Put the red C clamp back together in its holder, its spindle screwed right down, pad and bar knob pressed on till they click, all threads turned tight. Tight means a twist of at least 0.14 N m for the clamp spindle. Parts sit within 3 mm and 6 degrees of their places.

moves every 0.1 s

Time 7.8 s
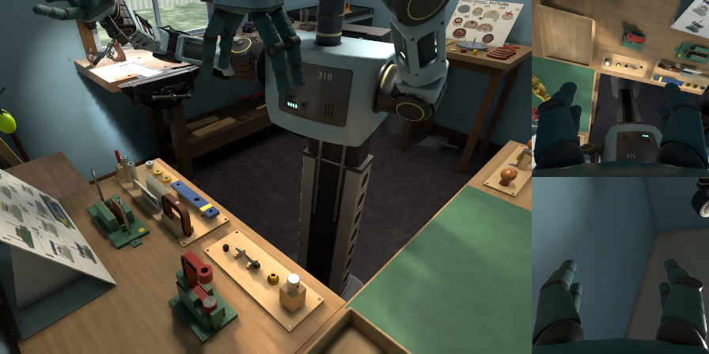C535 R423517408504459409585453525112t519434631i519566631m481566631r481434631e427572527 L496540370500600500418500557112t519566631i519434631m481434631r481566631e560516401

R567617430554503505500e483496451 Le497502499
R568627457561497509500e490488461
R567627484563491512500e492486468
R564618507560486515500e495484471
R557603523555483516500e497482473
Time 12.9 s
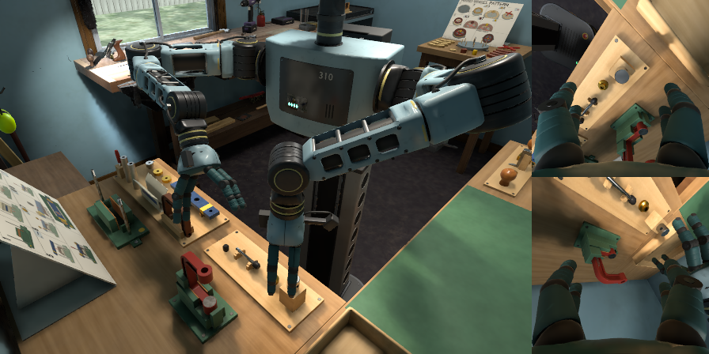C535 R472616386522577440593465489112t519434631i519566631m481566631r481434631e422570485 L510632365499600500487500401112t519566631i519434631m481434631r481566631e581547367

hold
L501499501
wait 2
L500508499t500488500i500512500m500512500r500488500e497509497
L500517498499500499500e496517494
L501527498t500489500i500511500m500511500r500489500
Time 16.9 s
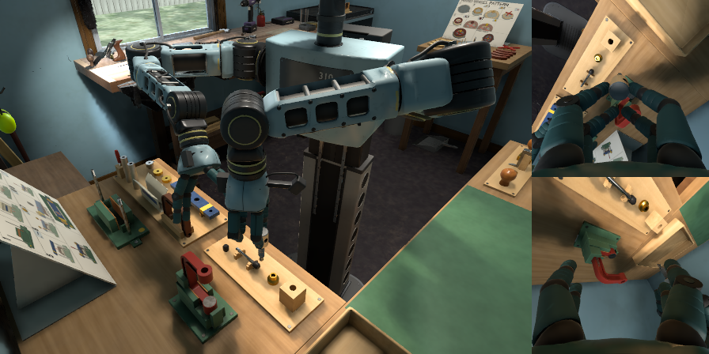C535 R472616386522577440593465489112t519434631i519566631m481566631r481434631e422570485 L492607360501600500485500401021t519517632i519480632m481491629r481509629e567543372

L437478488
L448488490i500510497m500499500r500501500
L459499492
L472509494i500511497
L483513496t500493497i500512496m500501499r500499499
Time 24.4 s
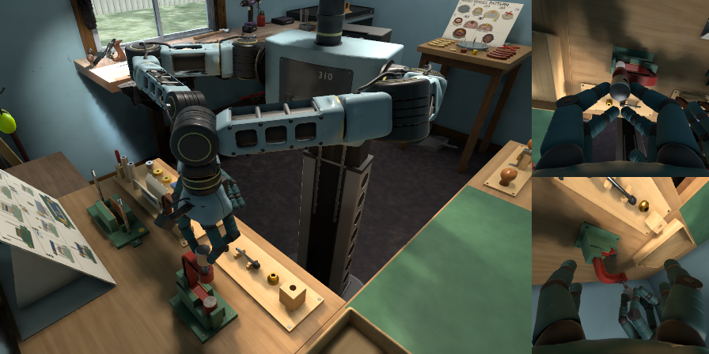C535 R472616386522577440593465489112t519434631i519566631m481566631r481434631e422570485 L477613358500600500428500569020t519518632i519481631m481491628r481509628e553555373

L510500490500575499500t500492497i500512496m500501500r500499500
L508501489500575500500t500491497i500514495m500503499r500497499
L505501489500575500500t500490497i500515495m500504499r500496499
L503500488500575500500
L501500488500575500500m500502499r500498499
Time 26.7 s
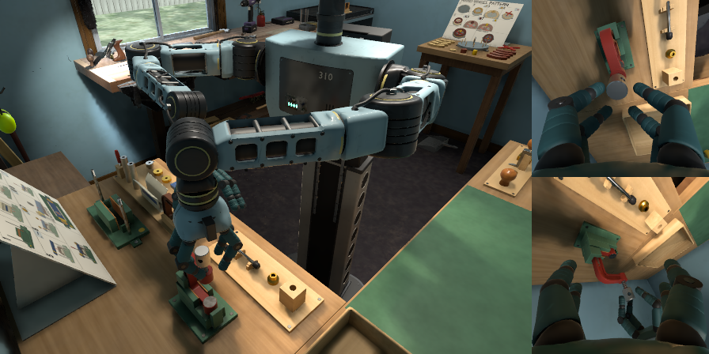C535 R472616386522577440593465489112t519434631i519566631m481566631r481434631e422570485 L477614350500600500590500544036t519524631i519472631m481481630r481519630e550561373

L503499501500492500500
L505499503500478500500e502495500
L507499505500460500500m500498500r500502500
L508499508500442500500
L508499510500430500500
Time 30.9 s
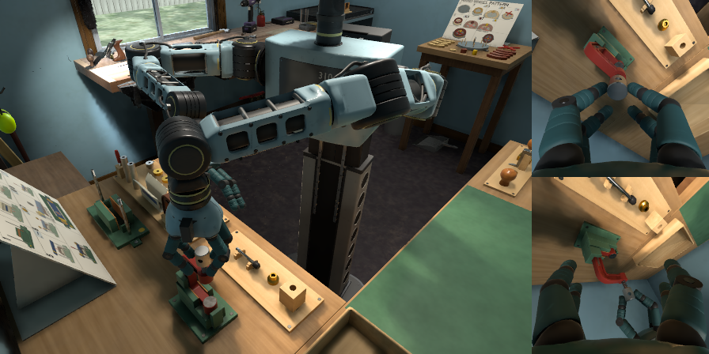C535 R472616386522577440593465489112t519434631i519566631m481566631r481434631e422570485 L474613350500600500600500493024t519516631i519476631m481483631r481517631e545552380

Lt500493497i500515495m500511496r500489496
Lt500486494i500525491m500520491r500481491
Lt500485493i500525490m500520490r500480490
L501499501500508501500t500485494m500513494r500487494
L499499501500522501500t500487495i500522492m500507497r500492497
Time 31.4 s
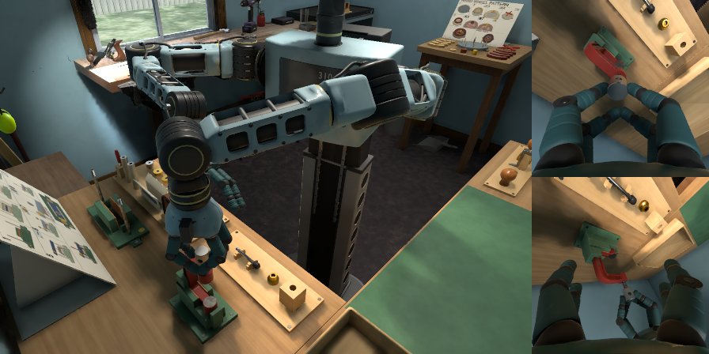C535 R472616386522577440593465489112t519434631i519566631m481566631r481434631e422570485 L474613350500600500599500489020t519514630i519479631m481494626r481506626e545552380

L496499502500540500500t500488496i500521493m500506498r500494498
L493499504500558500500t500489496i500520493m500505498r500495498
L491499506500570500500i500519493m500505498r500496498
L491500508500577500500t500491497i500517494m500503499r500497499
L493500511500580500500t500492497i500516495m500501500r500499500
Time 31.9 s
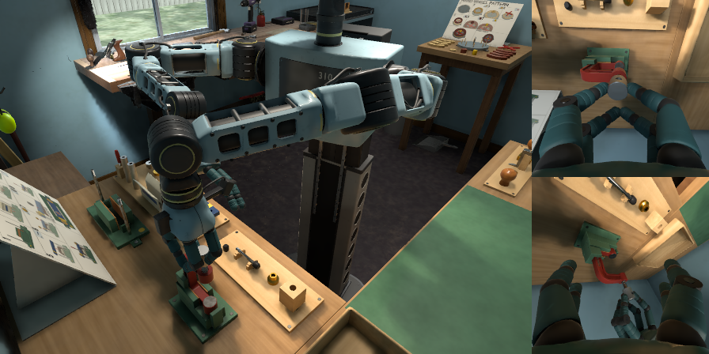C535 R472616386522577440593465489112t519434631i519566631m481566631r481434631e422570485 L471613351500600500561500421020t519515631i519478631m481494627r481506627e542555381

L496500513499581501500i500515496
L498500514500581501500t500493497i500513496m500501500r500500501
L500500514500581501500m500499500r500501500
L503500514500581500500t500493498i500511497r500501500
L506500513500582500500m500499500
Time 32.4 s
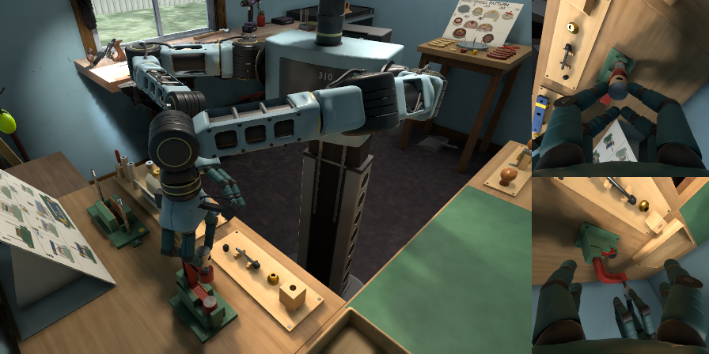C535 R472616386522577440593465489112t519434631i519566631m481566631r481434631e422570485 L469614356500600500459500409021t519516631i519479631m481492628r481508628e543556380

L508500512500582500500t500492497i500513496m500501499r500499499e511497494
L511500510500582501500t500491497m500502499r500498499
L513500508500581501500
L514500506500581500500i500514495
L515500503500581500500r500498499
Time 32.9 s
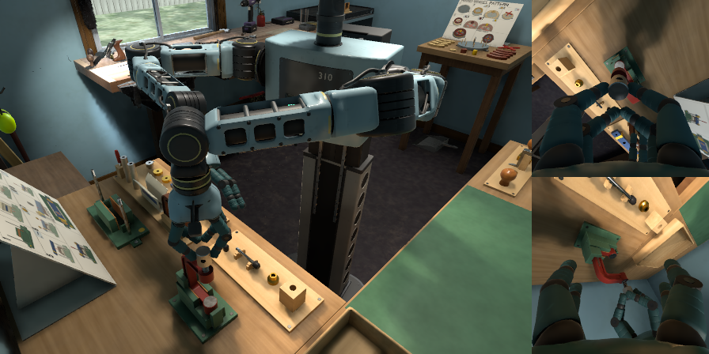C535 R472616386522577440593465489112t519434631i519566631m481566631r481434631e422570485 L473614359499600500400499494020t519516631i519479631m481493627r481507627e548555376

L515500500500581500500
L515500497500582500500i500514496
L514499495500582500500
L512499492500582500500
L510500490500581500500
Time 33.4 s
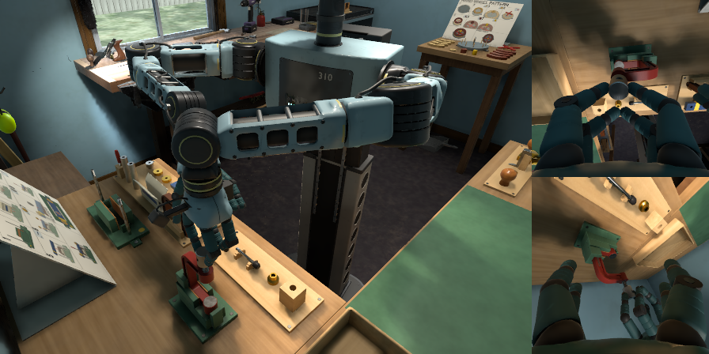C535 R472616386522577440593465489112t519434631i519566631m481566631r481434631e422570485 L478614357500600501448499586020t519516631i519479631m481493627r481507627e553557373

L507500489500581500500
L505500488500581501500e498505499
L502500488500581500500
L500500488500581500500t499492497i501513496m500501500r500499500
L497500489499577500500
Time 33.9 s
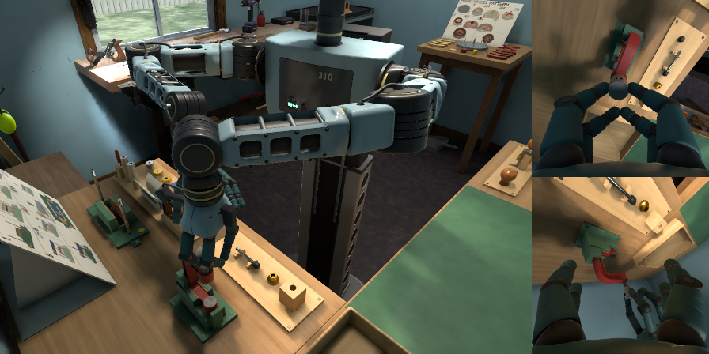C535 R472616386522577440593465489112t519434631i519566631m481566631r481434631e422570485 L478614353500600501551499586021t519516631i519479631m481493627r481507627e553559372

L496499491499568501500
L497500494500551501500i501512496
L499499497500531500500i501512496r500499500
Li501512496m500501500r500500501
Lt500493498i501512496m500500501
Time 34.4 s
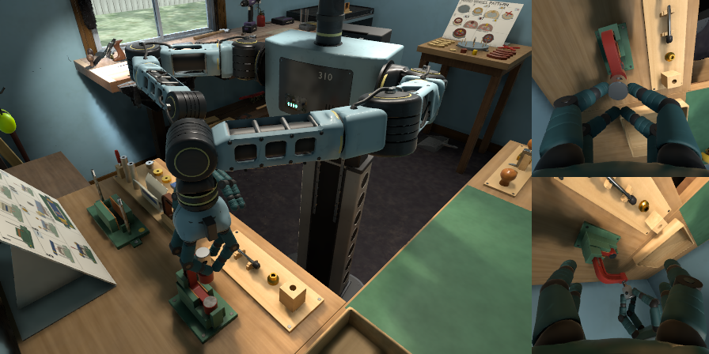C535 R472616386522577440593465489112t519434631i519566631m481566631r481434631e422570485 L477614351500600500588499547021t518516631i519479631m481493628r481508628e550561373

hold
Li501512496
Lt500494498i501511497m500499500r500501500
Lt500497499i500506499
Lt499500500i500501500m500500499r500499500
Lt500502500i500498500m500498500r500502500
Lt500504500i500496499m500496500r500504500
Lt500508500i500493499m500488502r500512501
Lt500507500m500488502r500513502
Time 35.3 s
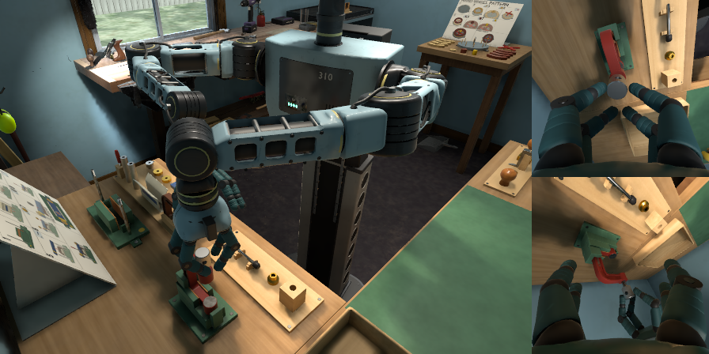C535 R472616386522577440593465489112t519434631i519566631m481566631r481434631e422570485 L477614350500600500589499546030t518520631i519474631m481488629r481512629e550561373

Li500498500m500489502r500511502
Li500504500
L502500502500492500500m500496501r500504501
L504500503500478500500
L506499505500460500500
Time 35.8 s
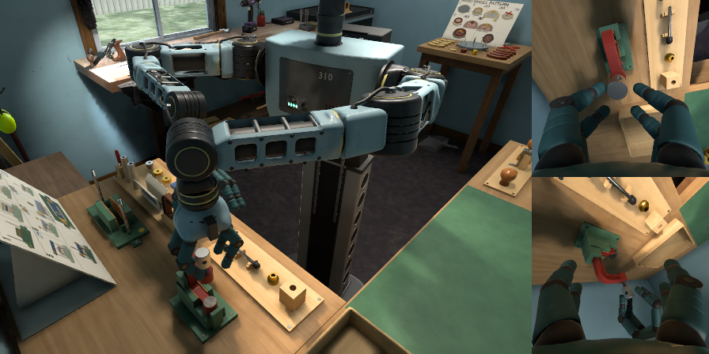C535 R472616386522577440593465489112t519434631i519566631m481566631r481434631e422570485 L477614351501600500585499552033t518524631i519475631m481477631r481523631e550561373

L508499507500442500500m500499500
L508499510500430500500r500501500
L507500511500423500500
L504500513500420500500e505491500
L501499513500418500500
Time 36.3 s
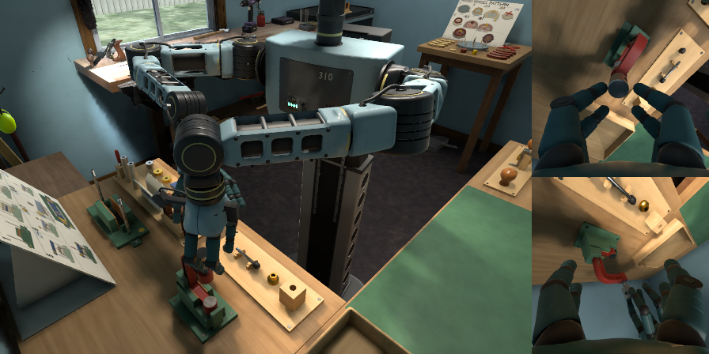C535 R472616386522577440593465489112t519434631i519566631m481566631r481434631e422570485 L479614354500600500514500599033t518525631i519475631m481476631r481524631e554559372

L498499513500418500500
L496499513500418500500
L493499511500418500500
L491500509500418500500
L489499507500418500500
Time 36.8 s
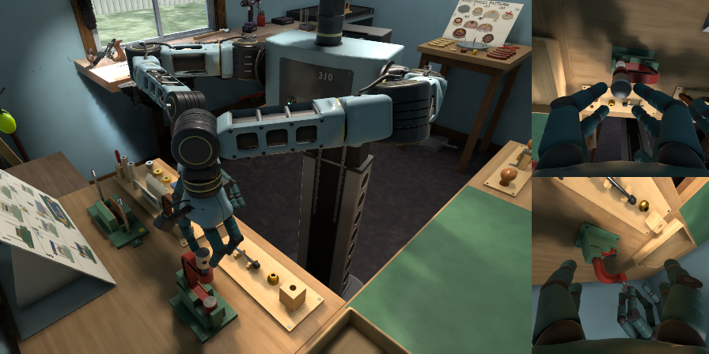C535 R472616386522577440593465489112t519434631i519566631m481566631r481434631e422570485 L477614358500600500425500567033t518525631i519475631m481476631r481525631e552556373

L489499504500418501500
L488499502500418501500
L489499499500418501500
L490499496500418500500
L491500493500418500500e482499514
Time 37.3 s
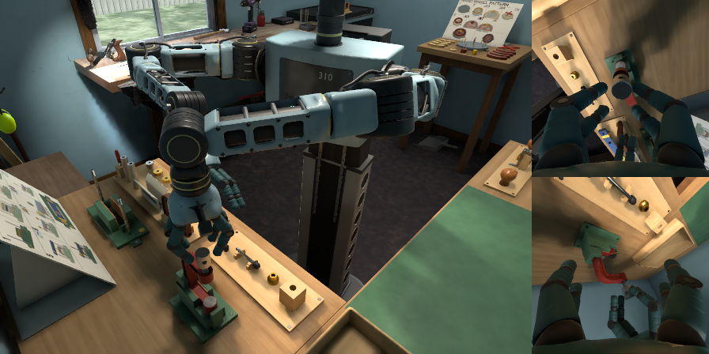C535 R472616386522577440593465489112t519434631i519566631m481566631r481434631e422570485 L472614359499600500411499454033t518525631i519475631m481476631r481525631e547555377

L493500492500419500500e482500513
L495499490500419500500
L497499489500419500500
L500499487500418500500
L503499488500418500500
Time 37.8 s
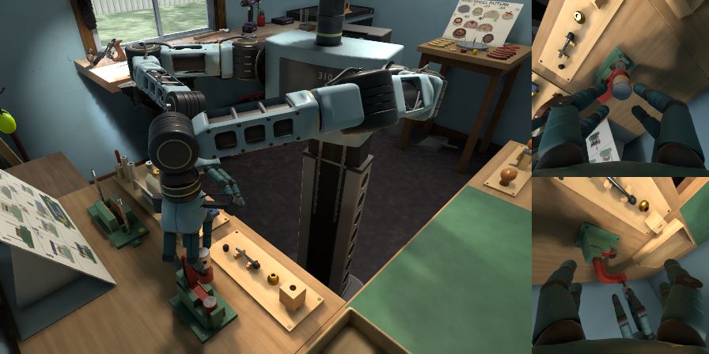C535 R472616386522577440593465489112t519434631i519566631m481566631r481434631e422570485 L469614354500600500499500400033t518525631i519475631m481476631r481525631e542556381

L506499488500418500500
L509499490500418500500
L511500492500418500500
L512500494500424500500
L512499496500433500500
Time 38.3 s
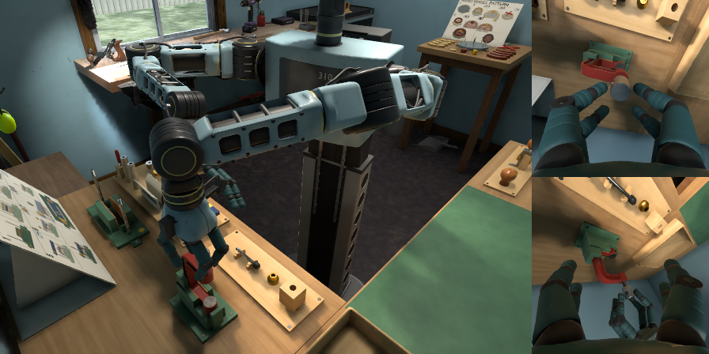C535 R472616386522577440593465489112t519434631i519566631m481566631r481434631e422570485 L472614350500600500588500452033t518525631i519475631m481476631r481525631e543555381

L510499498500450500500
L507499500500469500500
hold
hold
hold
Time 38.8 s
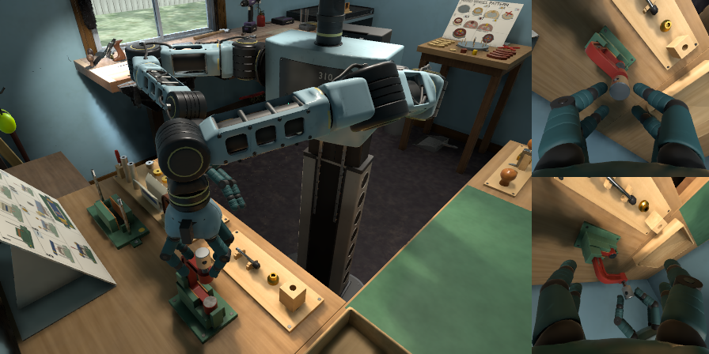C535 R472616386522577440593465489112t519434631i519566631m481566631r481434631e422570485 L474614350500600500600500495033t518525631i519475631m481476631r481525631e545553380

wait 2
Lt500495500i500505500m500504500r500495500
hold
Lt500495500i500505500m500504500r500495500
Lt500495500i500505500m500504500r500495500
Li500500499m500504500r500495500
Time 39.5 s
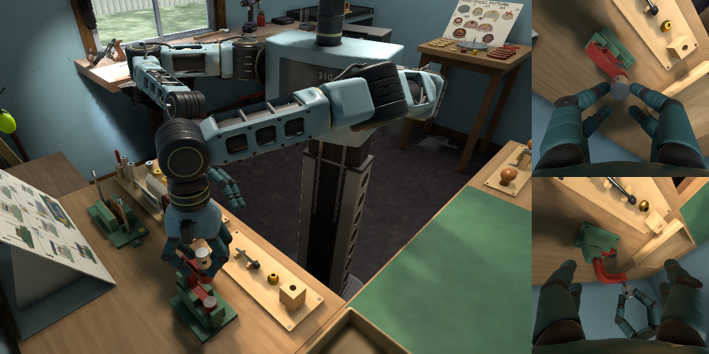C535 R472616386522577440593465489112t519434631i519566631m481566631r481434631e422570485 L474614350500600500600500495023t518519631i519479631m481480631r481519631e545553380

Lt501500500i500499500m500504500
Lt500491496i500516494m500512495r500488495
Lt500483492i500529487m500524488r500476488
L500500501500508500500t500480491i500533484m500526486r500474485
L499499501500521500500t500482492i500530486m500516492r500484491
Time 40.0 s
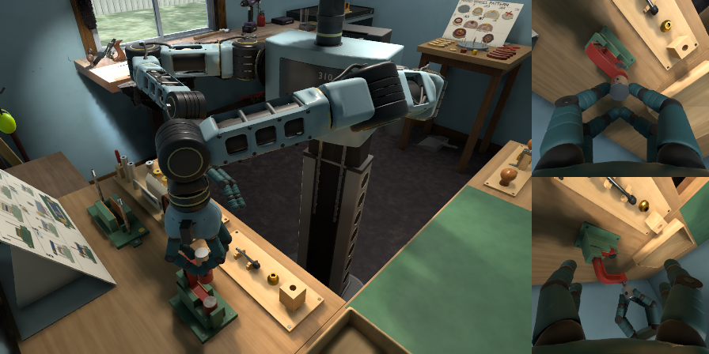C535 R472616386522577440593465489112t519434631i519566631m481566631r481434631e422570485 L473614350500600500600500494019t518517630i519481631m481494626r481505626e544553380

L496499502500540500500t500483493i500528487m500513494r500487493
L494500504500558500500i500527488m500511494r500488494
L492500506500571500500t500484494i500526489m500510495r500489495
L493500509500578500500t500485494i500525489r500490495
L494500511500580500500t500486495i500524490m500509496r500491495
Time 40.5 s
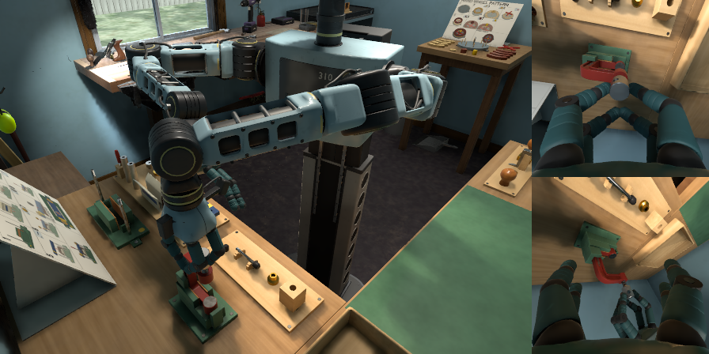C535 R472616386522577440593465489112t519434631i519566631m481566631r481434631e422570485 L471614351500600500571500430019t519517630i519481631m481494626r481505627e542556381

L497500513500581501500i500523491m500508497r500492496
L499500514500582501500t500487495i500522491
L502500514500582501500i500521492m500507497r500493497e504498496
L504500513500582500500t500487496m500506497r500494497e506497497
L507500512500582500500t500488496i501520492
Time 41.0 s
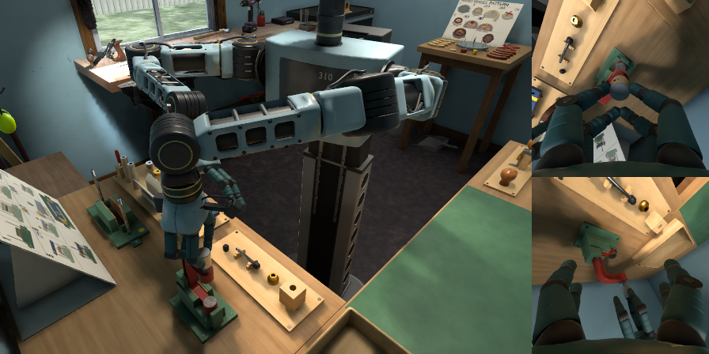C535 R472616386522577440593465489112t519434631i519566631m481566631r481434631e422570485 L470615356499600500471500404020t519517630i519481631m481494627r481506627e543556380

L509500511500582500500i501519493m500505497r500494497
L512500509500582500500i501519493m500504498r500495498
L513500507500582500500t500489496i501518493
L515500504500582500500i501518493r500496498
L515500501500581500500i501518494m500504498
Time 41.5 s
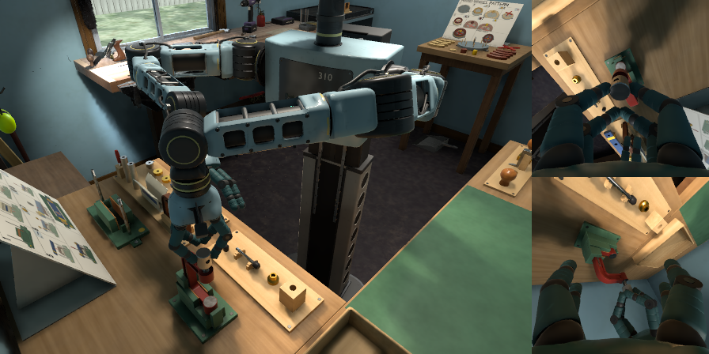C535 R472616386522577440593465489112t519434631i519566631m481566631r481434631e422570485 L473615359500600500402500482020t519518631i519481631m481493627r481506627e548555376

L515500498501581500500i501518494
L514500496501581500500i501518493
L512500493500582500500i501517493
L511500491500582500500t499488496i501517493
L509500489500582500500i501517493e503505497
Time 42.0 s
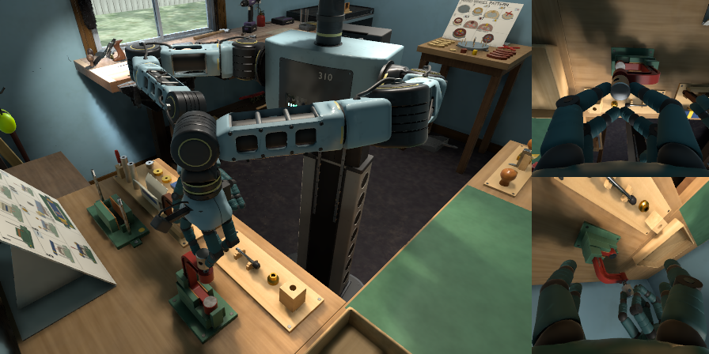C535 R472616386522577440593465489112t519434631i519566631m481566631r481434631e422570485 L477615357500600500438500579020t519518631i519482631m481493627r481506627e553557373

L506500488500582500500i501517493
L503500488500582500500i501517493
L500500488500582500500i501517493
L498500489500582500500i501517493
L496500490500577500500i502517493
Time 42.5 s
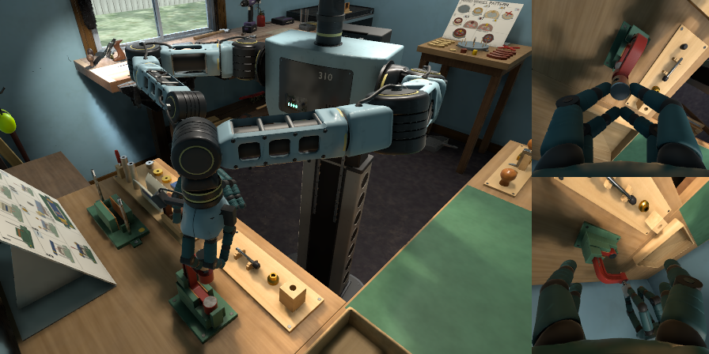C535 R472616386522577440593465489112t519434631i519566631m481566631r481434631e422570485 L478615352501600500542500591020t518518631i519481631m481493627r481506627e552560372

L496500493500567500500i502517493
L497500495500551500500i502517493
L499499498500531500500i502518493
Li502518493
Lt500489496i502518493
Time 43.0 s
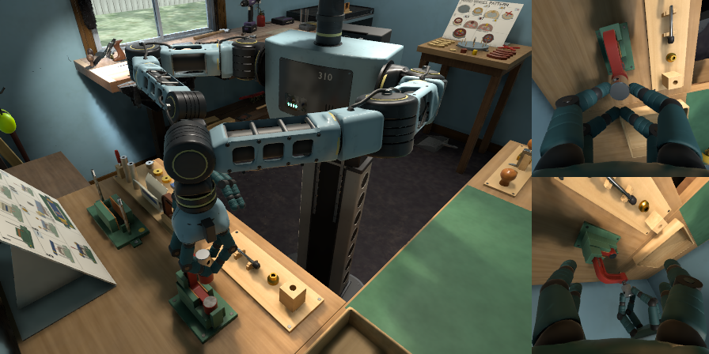C535 R472616386522577440593465489112t519434631i519566631m481566631r481434631e422570485 L476615350501600500588499547020t518517631i519481631m481493627r481506627e549561374

L502499500i502518493m500503498r500496498
Li502517494m500503499
Li502517494
Lt500495498i501509497m500502499r500498499
Lt499500500i500501500m500501500r500501500
Lt500502500i500498500m500498500r500502500
Lt500504500i500496500m500496500r500504500
Lt500507500i500494500m500490502r500511502
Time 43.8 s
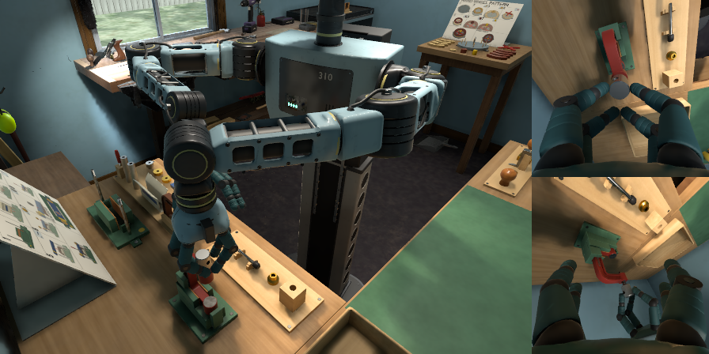C535 R472616386522577440593465489112t519434631i519566631m481566631r481434631e422570485 L476615350501600500589499546025t518520631i519478631m481491627r481508627e549561374

Lt500505500m500488503r500513503
Li500499500m500488503r500512503
Lr500508502
L502500502500493501500m500495501r500505501
L504500503500480501500m500497501
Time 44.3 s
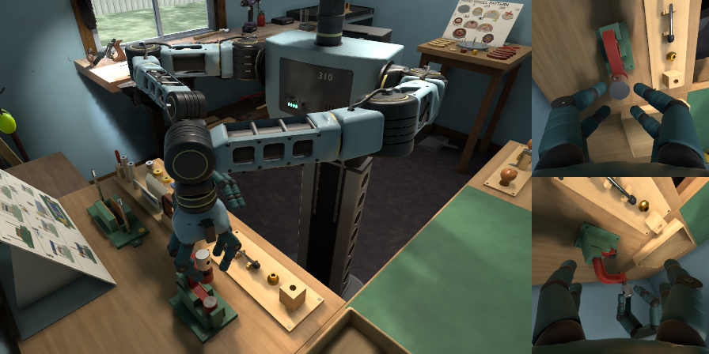C535 R472616386522577440593465489112t519434631i519566631m481566631r481434631e422570485 L476615350500600500587500549033t518525631i519475631m481477631r481523631e549561374

L507500504500462500500r500502500
L509500506500446500500
L509499509500434500500m500499500e508494496
L507499512500427500500e507491498
L505499513500424500500
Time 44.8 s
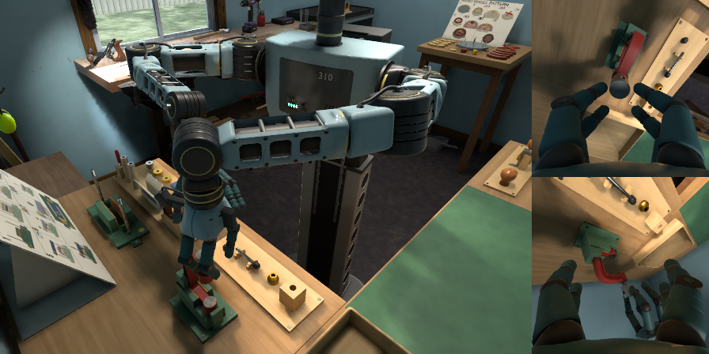C535 R472616386522577440593465489112t519434631i519566631m481566631r481434631e422570485 L478615353500600500530500596033t518525631i519475631m481476631r481524631e553560372

L502500513500423500500
L500500513500423500500
L498500512500423500500
L496500511500424500500
L494500509500424500500
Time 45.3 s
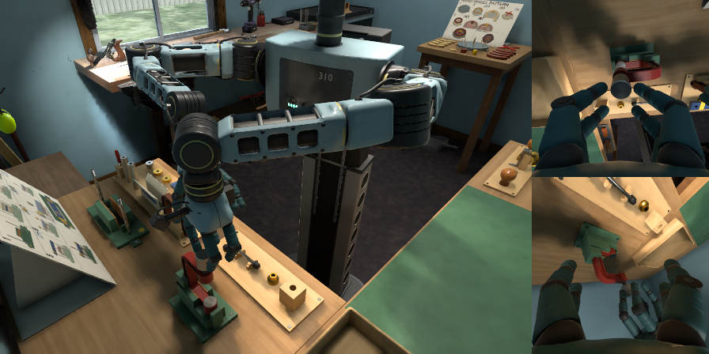C535 R472616386522577440593465489112t519434631i519566631m481566631r481434631e422570485 L478615357500600500434500575033t518525631i519475631m481476631r481524631e553557373

L491500508500423500500
L490499506500423500500
L489499504500423500500e485496511
L489499501500423500500
L489499498500423500500
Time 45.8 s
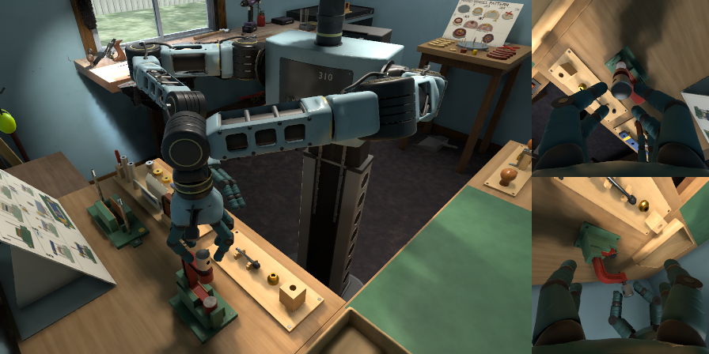C535 R472616386522577440593465489112t519434631i519566631m481566631r481434631e422570485 L474616359500600501400500493033t518525631i519475631m481476631r481524631e548556376

L491499496499423500500
L492499494499424500500
L493499492499424500500
L495499490500423500500
L498500489500423500500
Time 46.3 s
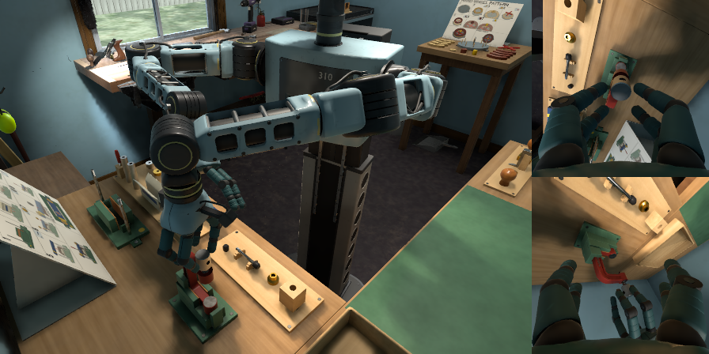C535 R472616386522577440593465489112t519434631i519566631m481566631r481434631e422570485 L470615356500600500454500411033t518525631i519475631m481476631r481524631e543556380

L500500489500423500500
L503500489499424500500
L505499489499424500500
L507499490499424500500
L509499491500423500500
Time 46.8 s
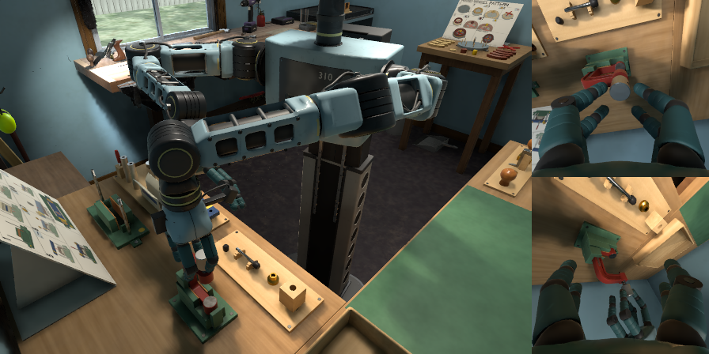C535 R472616386522577440593465489112t519434631i519566631m481566631r481434631e422570485 L470616351500600500560500420033t518525631i519475631m481476631r481524631e541557381

L511499493500423500500
L512499495500428500500e506492498
L512499497500437500500
L510500499500452500500
L507499501500471500500
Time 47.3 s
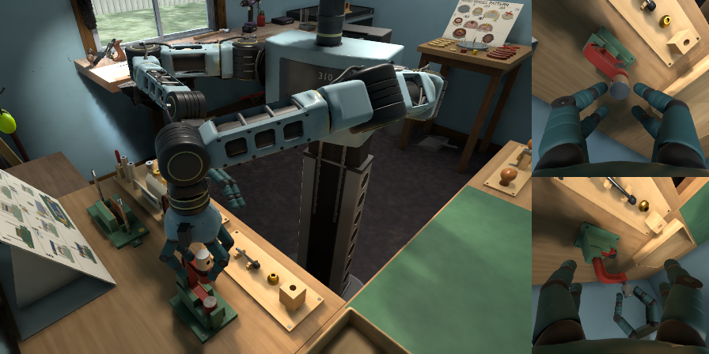C535 R472616386522577440593465489112t519434631i519566631m481566631r481434631e422570485 L473615349500600500599500489033t518525631i519475631m481476631r481524631e544554380

hold
hold
hold
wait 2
Lt500496500i500506500m500505500r500496500
hold
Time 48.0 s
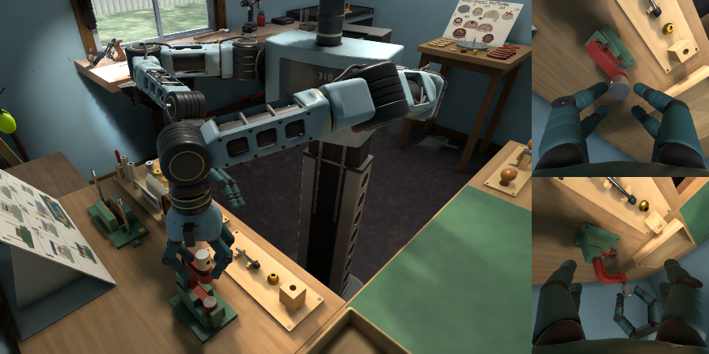C535 R472616386522577440593465489112t519434631i519566631m481566631r481434631e422570485 L474615350500600500600500501031t518524631i519476631m481476631r481524631e545553380

Lt500496500i500506500m500505500r500496500
Lt500496500i500501499m500505500r500496500
Lt500496500i500500499m500505500r500496500
Lt500496500r500496500
Lt500496499i500509498m500507498r500494499
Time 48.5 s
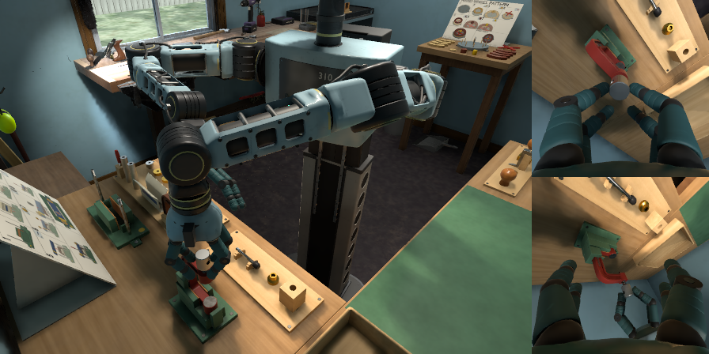C535 R472616386522577440593465489112t519434631i519566631m481566631r481434631e422570485 L474615350500600500600500501024t518518631i519478631m481484631r481517631e545553380

Lt500488495i500524491m500519491r500482492
Lt500481491i500534483m500528484r500472485
Lt500483492i500530485m500520488r500480488
L501499501500507500500t500483493i500528487m500513493r500487493
L499499501500520500500t500485494i500526489m500511495r500489495
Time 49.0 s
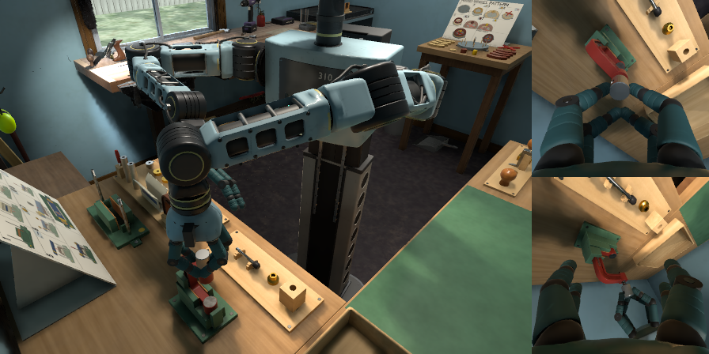C535 R472616386522577440593465489112t519434631i519566631m481566631r481434631e422570485 L474616350500600500600500500019t518517630i519481631m481496626r481506626e545553380

L496500502500537500500t500486495i500525490m500510496r500490496
L493500503500554500500i500524490
L492500505500566500500t500487496i500523491m500509496r500491496
L492500508500573500500t500488495i500522491m500507496r500492496
L494500510500576500500t500489496i500520492m500506497r500494497
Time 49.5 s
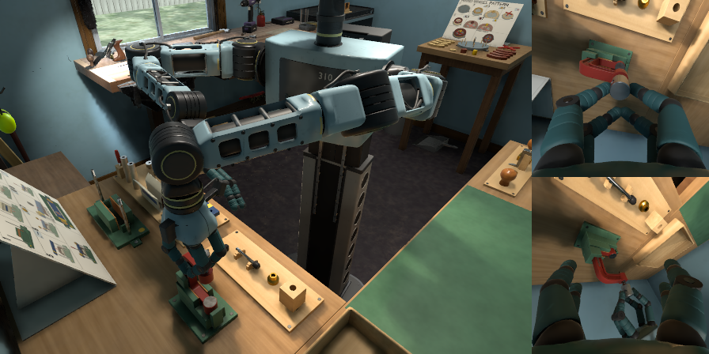C535 R472616386522577440593465489112t519434631i519566631m481566631r481434631e422570485 L471616350500600500578500437020t518517631i519481631m481495627r481507627e542556381

L496500512500577500500i500518493m500504498r500495498
L498500513500577500500t500490497i500517494r500496498
L500500513500577501500m500504498
L502500514500577501500
L505500513500577500500i500516494m500503498r500496498
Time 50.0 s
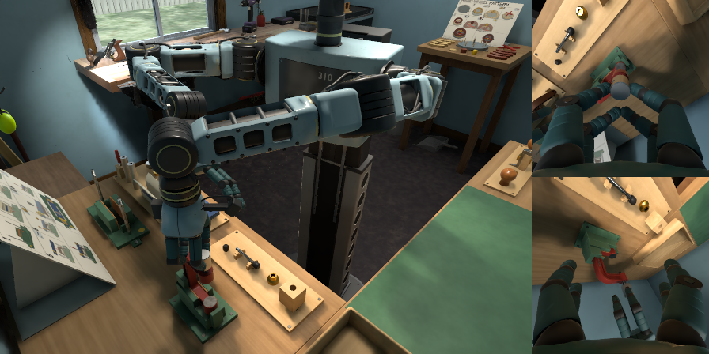C535 R472616386522577440593465489112t519434631i519566631m481566631r481434631e422570485 L469616355500600500487500401020t518518631i519482631m481495627r481507628e542557380

L507500512500576500500t500490497i500516495m500503499r500497499
L509500511500576500500i500515495e510497493
L511500509501576500500m500503499
L513500507500577500500
L514500504500577500500t500491497i500514495m500502499r500498499
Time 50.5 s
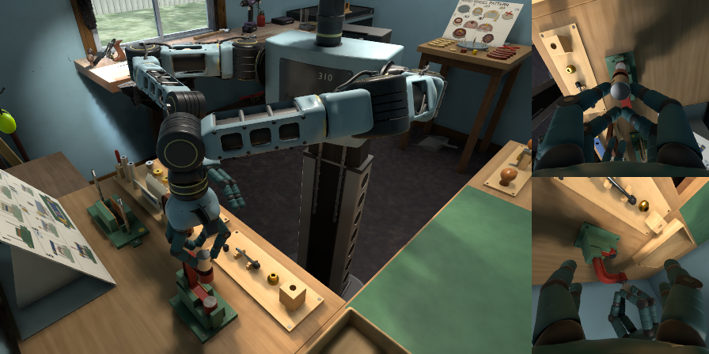C535 R472616386522577440593465489112t519434631i519566631m481566631r481434631e422570485 L472616359500600500409500459020t518518631i519482631m481495628r481508628e547556377

L515500502500577500500
L515500499501577500500m500501499
L514500497501576500500
L513500494500576500500
L511500493500576500500
